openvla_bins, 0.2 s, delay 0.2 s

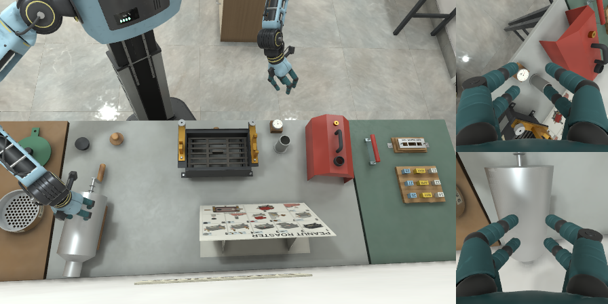R -479 191 980, -6 45 89, 100 10 2, 34, tips 19 -25 131, 19 25 131, -19 25 131, -19 -25 131. L 224 -256 1186, 38 56 73, 65 41 -64, 34, tips 19 25 131, 19 -25 132, -19 -25 131, -19 25 131. Base. Camera 2026, 8 -35 -93

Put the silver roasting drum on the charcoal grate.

127 129 130 130 127 128 78 128 128 128 128 128 128 128 128 128 128 128 128 128 128 128 128 128 128 77 128 128 128 128 128 128 128 128 128 128 128 128 128 128 128
